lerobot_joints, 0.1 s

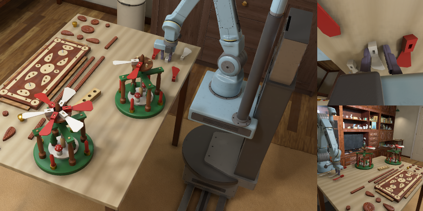R joints 9 15 11 141 -14 29 -95, 369 1 16, 0 0 -100, 100 9 0, 28. Torso joints 373. Base. Camera -42 1494 1163, 20 -69 -69, -93 -35 8
{"j1.pos": 9.3, "j2.pos": 14.9, "j3.pos": 10.8, "j4.pos": 140.7, "j5.pos": -13.7, "j6.pos": 28.7, "j7.pos": -95.3, "grip.pos": 39, "t1.pos": 373.0, "forward.pos": 0.0, "left.pos": 0.0, "turn_left.pos": 0.0}

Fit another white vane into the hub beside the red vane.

{"j1.pos": 9.2, "j2.pos": 15.2, "j3.pos": 10.7, "j4.pos": 140.7, "j5.pos": -13.8, "j6.pos": 28.4, "j7.pos": -95.0, "grip.pos": 39, "t1.pos": 373.0, "forward.pos": 0.1, "left.pos": 0.1, "turn_left.pos": 0.0}
